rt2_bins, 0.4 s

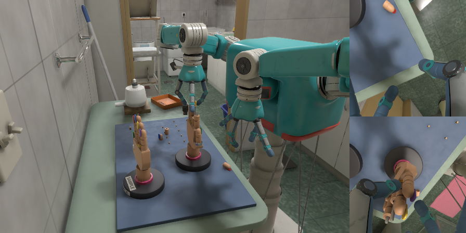R 399 7 226, 1 0 -100, -90 44 -1, 29, tips 0 -21 123, 96 0 109, 0 22 123, -94 0 110. L 348 225 177, 0 0 -100, -100 -8 0, 42, tips 0 28 123, 96 0 108, 0 -27 123, -93 0 112. Base. Camera 767 699 526, -37 -83 -41, -91 41 -1

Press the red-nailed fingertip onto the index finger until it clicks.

0 128 120 171 154 130 117 196 128 128 128 128 128 128 128 128 128 128 128 128 125 115 113 128 128 76 170 128 128 128 128 128 128 128 128 128 128 128 128 128 128 128
